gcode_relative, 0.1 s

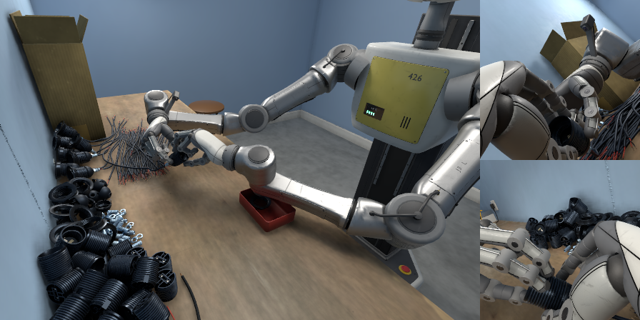R 745 -228 81, -32 76 -56, 86 48 16, 23, tips 14 23 134, 16 77 136, 7 47 80, -11 43 71. L 728 -208 94, 50 -62 -61, -28 55 -79, 31, tips 15 -26 134, 26 -73 135, 6 -74 135, -11 -47 60. Camera 934 392 455, -47 -72 -51, -85 53 4

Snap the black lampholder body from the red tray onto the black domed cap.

T1 G91 G1 X0.0 Y0.0 Z0.0 A0.0 B0.0 C0.0 S21.6
T1 M100 (index) 0.0 -1.2 0.0
T2 G91 G1 X0.0 Y0.0 Z0.0 A0.0 B0.0 C0.0 S15.4
